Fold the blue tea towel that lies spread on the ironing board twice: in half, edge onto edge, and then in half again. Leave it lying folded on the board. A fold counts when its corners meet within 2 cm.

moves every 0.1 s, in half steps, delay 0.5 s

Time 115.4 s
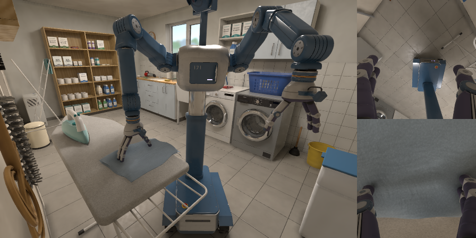C520 R450594419500600499435499424126t500417642i512580644m488580644e444461460 L590545375500600500400500501126t500575645i512426647m488426647e591453455

R494500513
R492500512
hold
hold
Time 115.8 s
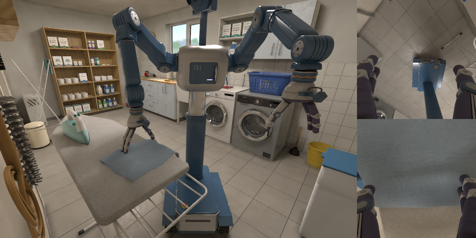C520 R456585424503600497435499424126t500418642i512580644m488580644e443453466 L590545375500600500400500501126t500575645i512426647m488426647e591453455

Rt500505502i500495501m500495501
Rt500499499i500490504m500490504
Ri500482506m500482506
Rt500498498i500482505m500482505
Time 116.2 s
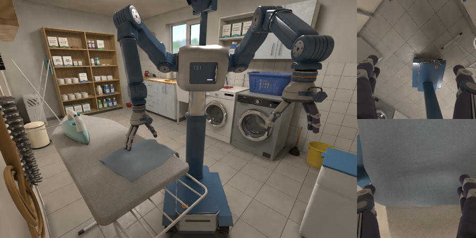C520 R457585425503600498436500424126t500418642i512580644m488580644e443453466 L590546375500600500400500501126t500575645i512426647m488426647e591453455

Ri500482505m500482505
Rt500502500i500482503m500482503
Rt500505502i500482502m500482502
Rt500508502i500481501m500481501
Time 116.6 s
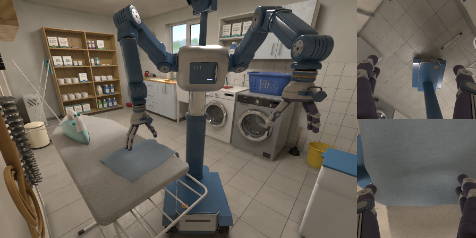C520 R457584425503600498436500424126t500420643i512574646m488574646e443453466 L590545375500600500400500501126t500575645i512426647m488426647e591453455

Rt500509503i500482500m500482500
Rt500510502i500482499m500482499
Rt500509502i500482498m500482498
Ri500482497m500482497
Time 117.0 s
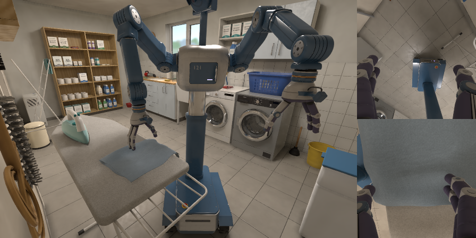C520 R457584425503600498436500424116t500419642i512552652m488553652e443453466 L590545375500600500400500501126t500575645i512426647m488426647e591453455

Rt500503500i500485496m500484496
R494488513t500499500i500489496m500488496e519506476 L500488507e500544468
R494476513t500498500i500493497e519494476 L500474507e500530468
R494468513t500497500e520484475 L501466506e500522468
